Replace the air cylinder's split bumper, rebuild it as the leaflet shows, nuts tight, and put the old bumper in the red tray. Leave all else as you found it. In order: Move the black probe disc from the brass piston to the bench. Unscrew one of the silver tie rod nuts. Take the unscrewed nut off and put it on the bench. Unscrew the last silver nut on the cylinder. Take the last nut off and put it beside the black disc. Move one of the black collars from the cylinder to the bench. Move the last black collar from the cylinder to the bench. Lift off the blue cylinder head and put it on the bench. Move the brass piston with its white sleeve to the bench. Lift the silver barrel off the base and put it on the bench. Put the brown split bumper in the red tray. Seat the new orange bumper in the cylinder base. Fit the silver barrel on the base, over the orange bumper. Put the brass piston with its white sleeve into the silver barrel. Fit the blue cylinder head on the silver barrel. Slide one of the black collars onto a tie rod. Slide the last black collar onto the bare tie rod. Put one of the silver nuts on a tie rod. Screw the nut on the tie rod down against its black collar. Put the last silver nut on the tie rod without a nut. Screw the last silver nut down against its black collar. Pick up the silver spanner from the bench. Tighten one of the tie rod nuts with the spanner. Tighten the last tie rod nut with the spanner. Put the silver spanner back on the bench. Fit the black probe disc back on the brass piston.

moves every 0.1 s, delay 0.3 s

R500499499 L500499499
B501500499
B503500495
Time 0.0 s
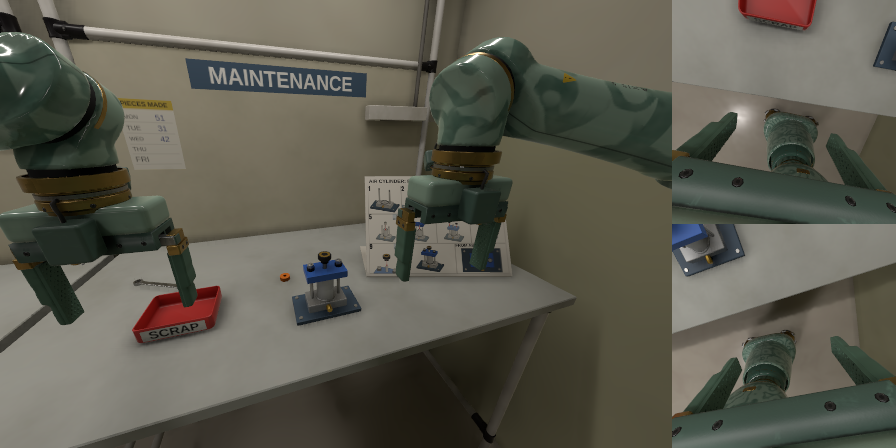C521 R538545316500600499598500522110e601512291 L440550304499600500598501522110e391507251 E487521

R500500500 L500500500 B505500489
B508500483
B511500478
B514500474
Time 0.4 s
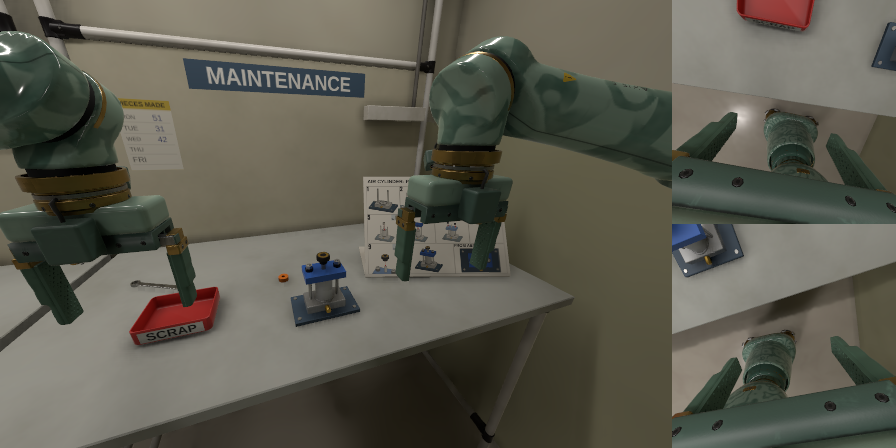C521 R538545316500600499597500522110e601512291 L440550304499600500598501522110e391507251 E487521

B516500469
B518499465
B519499462
B520499460
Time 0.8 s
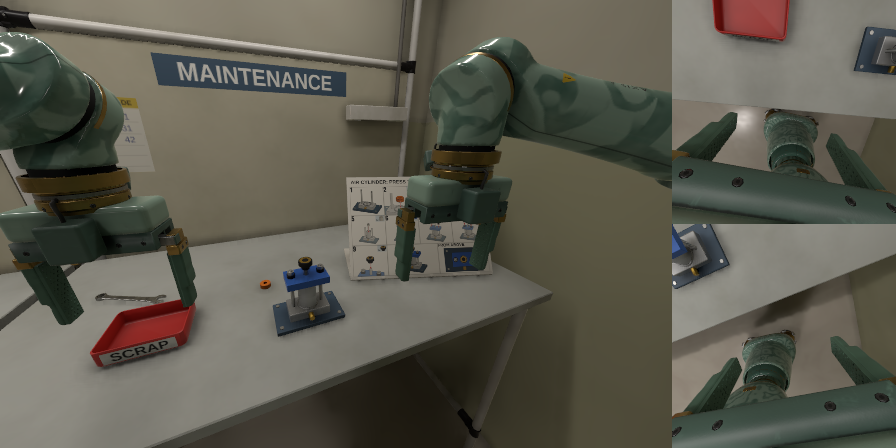C521 R538545316500600499597500522110e600512291 L440550304499600500598501522110e391507249 E487521

B521500458
B523500457
B523499456
B522499457
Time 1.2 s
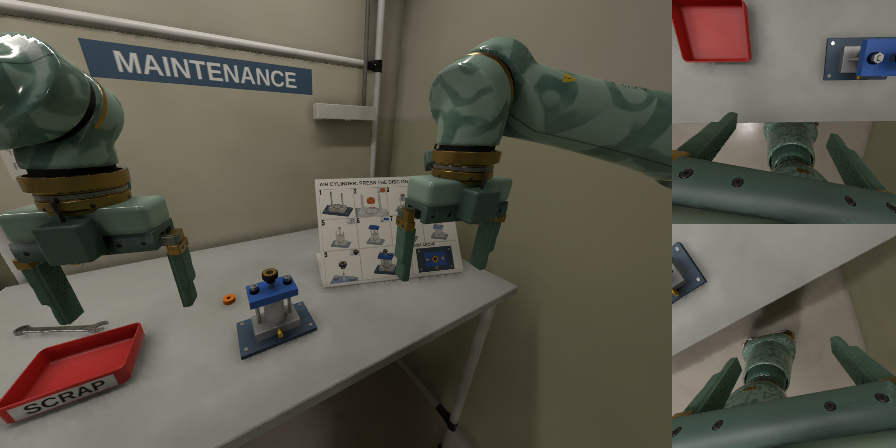C521 R538545316500600499597500522110e601512291 L440550304499600500598501522110e391507251 E487521

B521499459
B520499460
B519500463
B517500467
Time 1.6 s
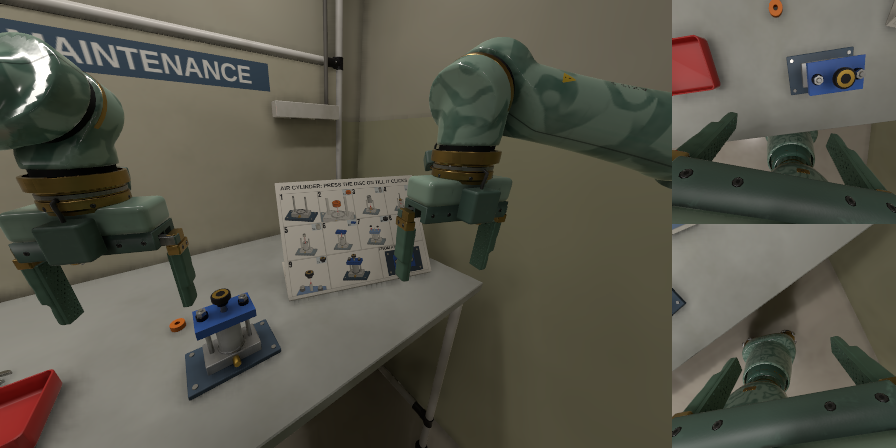C521 R538545316500600499597500522110e601512291 L440550304499600500598501522110e391507251 E487521

B515500471
B513500475
B510500480
B507500486
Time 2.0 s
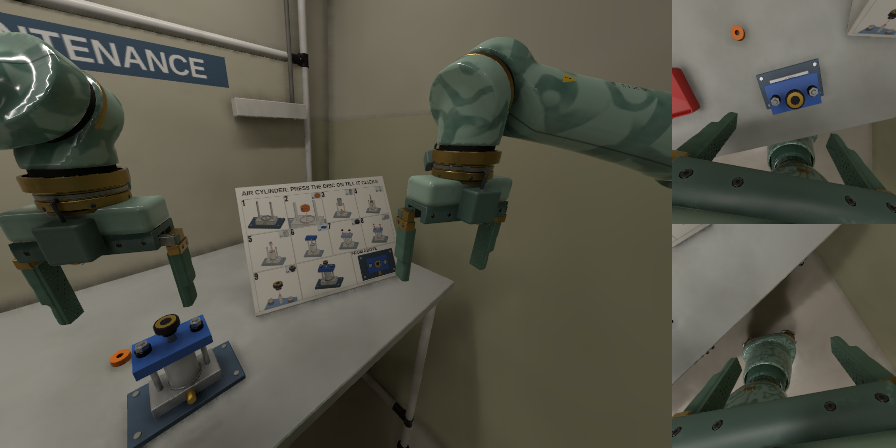C521 R538545316500600499597500522110e601512290 L440550304499600499598501522110e391507251 E487521

B505500491
hold
hold
hold
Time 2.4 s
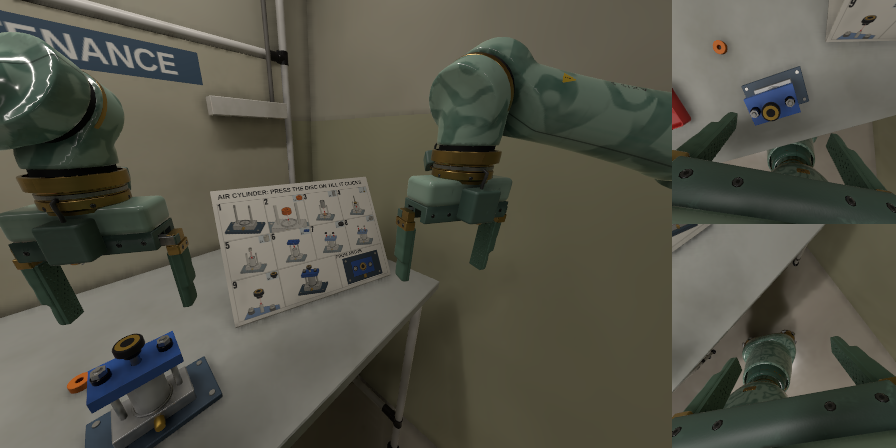C521 R538545316500600499597500522110e601512291 L440550304499600500598501522110e391507251 E487521

hold
hold
R500498499 L500498499
R500492498e500492497 L500492498e503488495
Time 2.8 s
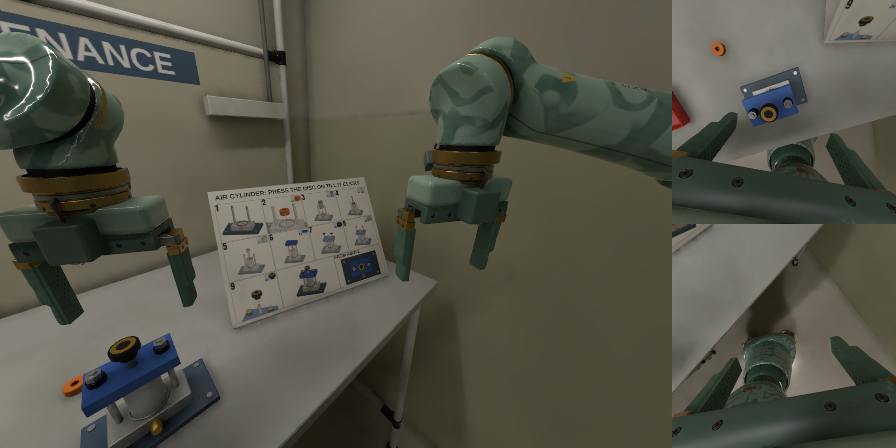C521 R538545316500600499597500522110e601512291 L440550304499600500598501522110e391507251 E487521

R501483497501500500500e500482493 L501483497501500500500e507475490
R501476497e499475491 L501475497e509469489
R501476498e498474491 L501475498e509471491
R500480501e497476493 L500480501e508475494
R500487502e498482496 L499488502e505482497
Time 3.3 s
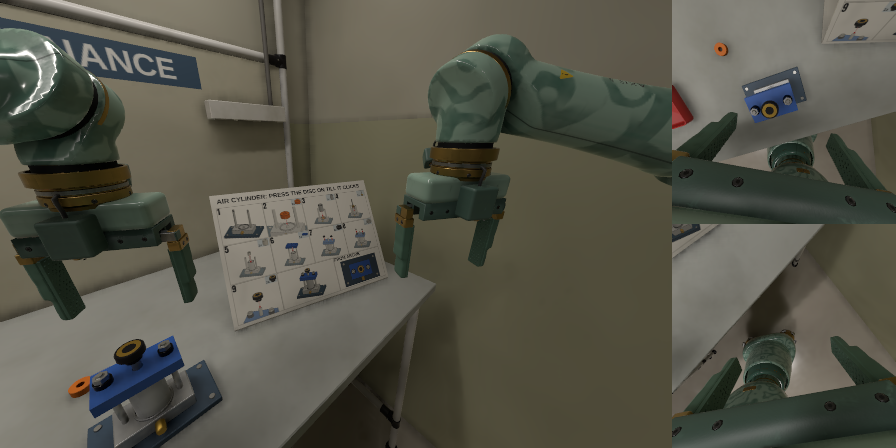C521 R537544318500600500597500522110e600511291 L439548306499600500598501522110e393504251 E487521

R499495502499500500500e499491498 L499495502499500500500e503491500
hold
L500501501500500500500
hold
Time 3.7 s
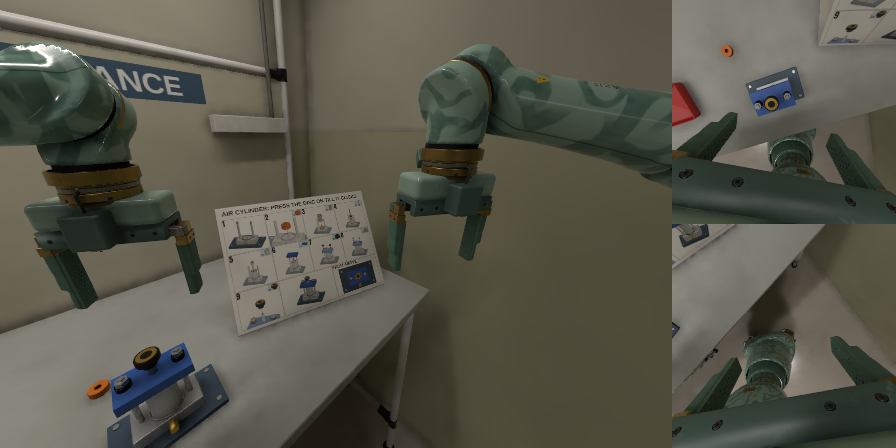C521 R536546323500600499598500522110e598510293 L438550310499600500598501522110e395504253 E487521

hold
E503501
E519508
E548520
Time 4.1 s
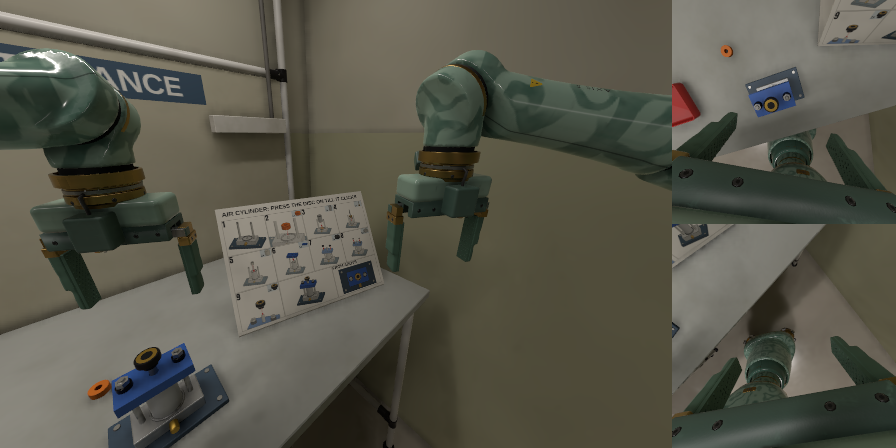C521 R536546322500600499598500522110e598510293 L438550310499600500598501522110e395503253 E487521

E583534
E613546
E632554
E637556
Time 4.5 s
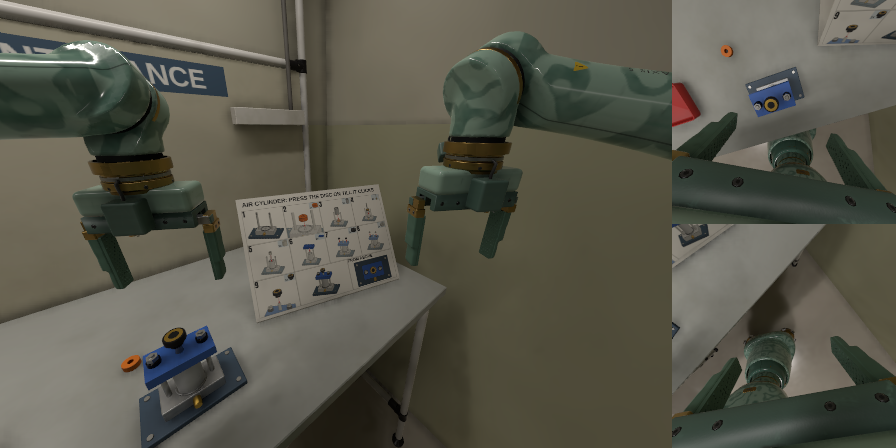C525 R551544316500600499600500506110e607509276 L452549319499600500600501506110e400502269 E496525

E628552
E604542
E568527
hold
